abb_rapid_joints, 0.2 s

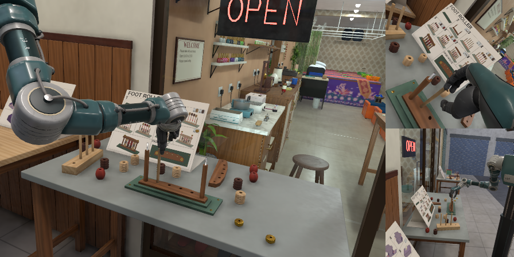R joints -45 10 74 96 89 -61 -64, 83 -569 165, 22 -7 -97, 94 -25 23, 21, tips 15 29 124, 23 64 125, 6 65 125, -10 40 66, -21 39 59. Torso joints 884. Base. Camera -784 -303 504, 88 -38 -28, -37 -93 9
MoveAbsJ [-45.1,10.3,73.7,95.7,89.4,-61.2,-64.3], vmax, fine, tool0;
g_MoveTo 20.7;
Set_thumb [15.1,28.9,124.4];
Set_index [23.3,64.0,125.0];
Set_middle [5.9,65.2,124.9];
Set_ring [-10.3,39.9,66.1];
Set_little [-21.2,38.6,59.4];
Set_torso [884.3];
Set_base [0.0,0.0,0.0];

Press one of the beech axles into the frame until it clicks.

MoveAbsJ [-47.1,10.7,74.1,98.8,88.4,-62.2,-60.6], vmax, fine, tool0;
g_MoveTo 37.3;
Set_thumb [15.1,19.9,124.4];
Set_index [23.3,77.0,125.0];
Set_middle [5.9,74.2,124.9];
Set_ring [-10.4,40.5,65.3];
Set_little [-20.9,38.6,59.4];
Set_base [0.0,-0.2,0.0];
